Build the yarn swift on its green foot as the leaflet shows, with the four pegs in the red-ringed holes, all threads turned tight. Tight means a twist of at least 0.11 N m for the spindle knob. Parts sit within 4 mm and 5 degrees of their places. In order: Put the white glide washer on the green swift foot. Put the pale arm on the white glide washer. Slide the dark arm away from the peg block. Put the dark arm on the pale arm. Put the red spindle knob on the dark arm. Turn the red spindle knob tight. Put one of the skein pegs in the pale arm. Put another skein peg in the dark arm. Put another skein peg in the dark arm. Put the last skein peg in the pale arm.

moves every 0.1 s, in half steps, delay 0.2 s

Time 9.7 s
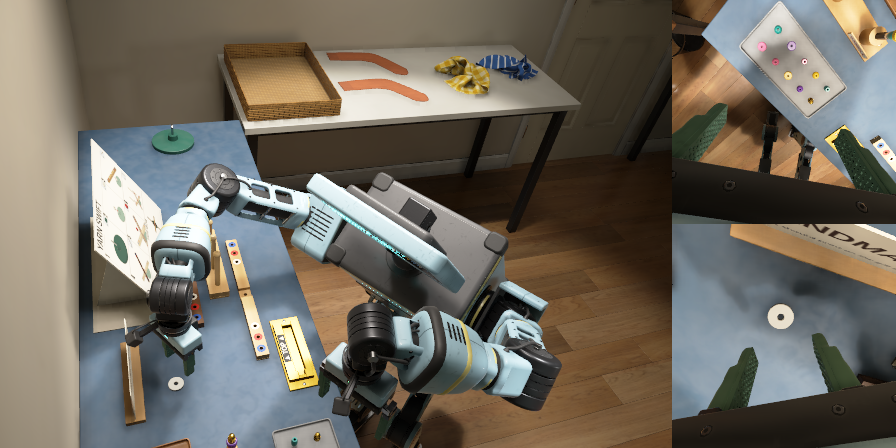C541 R440772436500600500425500566056e448714512 L527723386500600500421500561110e598698394

R496552495
R500532500
R500514500
hold
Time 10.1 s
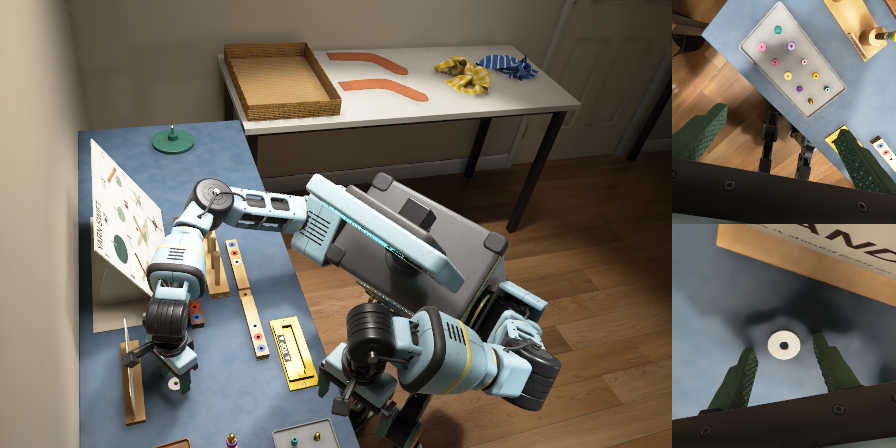C541 R439785434500600500425500566056e446720510 L527723386500600500421500561110e598698394

hold
hold
R500498500500502500460
R500498500500502500460
R500500500500500500460
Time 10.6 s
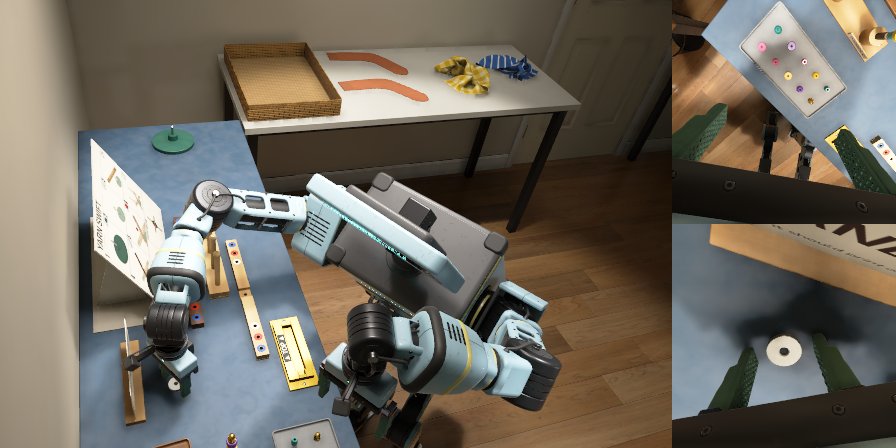C541 R439786434500600500425500566056e446720510 L527723386500600500421500561110e598698394

R500500500500500500461
hold
hold
hold
